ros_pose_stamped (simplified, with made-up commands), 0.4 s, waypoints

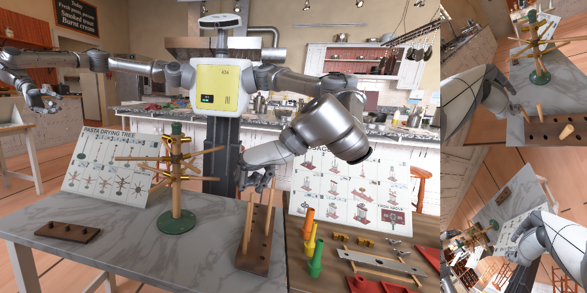R 485 -552 379, -23 97 -3, 32 4 -95, 13, tips 15 30 134, 17 71 136, 7 47 80, -11 43 71. L 671 232 237, -25 -9 -96, -24 97 -3, 13, tips 15 -30 134, 17 -71 136, 7 -47 80, -11 -44 71. Base. Camera 1145 251 471, -94 -20 -27, -23 97 6
right_pose: {position: {x: 0.4853, y: -0.5517, z: 0.3790}, orientation: {x: -0.691, y: -0.199, z: -0.033, w: 0.694}}
right_gripper: {position: 0.0132}
right_thumb: {thumb_x: 0.0151, thumb_y: 0.0296, thumb_z: 0.1338}
right_index: {index_x: 0.0168, index_y: 0.0710, index_z: 0.1356}
right_middle: {middle_x: 0.0071, middle_y: 0.0470, middle_z: 0.0800}
right_ring: {ring_x: -0.0107, ring_y: 0.0433, ring_z: 0.0710}
left_pose: {position: {x: 0.6707, y: 0.2319, z: 0.2375}, orientation: {x: 0.117, y: -0.984, z: 0.030, w: 0.131}}
left_gripper: {position: 0.0134}
left_thumb: {thumb_x: 0.0151, thumb_y: -0.0297, thumb_z: 0.1341}
left_index: {index_x: 0.0167, index_y: -0.0713, index_z: 0.1356}
left_middle: {middle_x: 0.0067, middle_y: -0.0472, middle_z: 0.0797}
left_ring: {ring_x: -0.0106, ring_y: -0.0438, ring_z: 0.0708}
base: {forward: 0.0000, left: 0.0000, turn_left: 0.000}

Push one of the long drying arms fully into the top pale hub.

right_pose: {position: {x: 0.4851, y: -0.5517, z: 0.3791}, orientation: {x: -0.691, y: -0.199, z: -0.033, w: 0.694}}
right_gripper: {position: 0.0130}
right_thumb: {thumb_x: 0.0153, thumb_y: 0.0296, thumb_z: 0.1338}
right_index: {index_x: 0.0168, index_y: 0.0704, index_z: 0.1356}
right_middle: {middle_x: 0.0070, middle_y: 0.0471, middle_z: 0.0802}
right_ring: {ring_x: -0.0107, ring_y: 0.0431, ring_z: 0.0708}
left_pose: {position: {x: 0.6713, y: 0.2343, z: 0.1940}, orientation: {x: 0.115, y: -0.984, z: 0.014, w: 0.132}}
left_gripper: {position: 0.0131}
left_thumb: {thumb_x: 0.0151, thumb_y: -0.0307, thumb_z: 0.1341}
left_index: {index_x: 0.0157, index_y: -0.0693, index_z: 0.1356}
left_middle: {middle_x: 0.0066, middle_y: -0.0478, middle_z: 0.0794}
left_ring: {ring_x: -0.0107, ring_y: -0.0441, ring_z: 0.0704}
